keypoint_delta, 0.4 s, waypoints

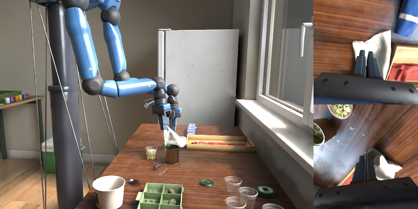R 36 340 1282, 13 99 -2, -63 10 77, 2. L 94 394 1450, 2 100 -1, 97 -2 -22, 8. Base. Camera 1215, 0 17 99, 100 0 0

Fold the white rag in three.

R501500500496501504502500497 L502526496532499494476502506 B500500500
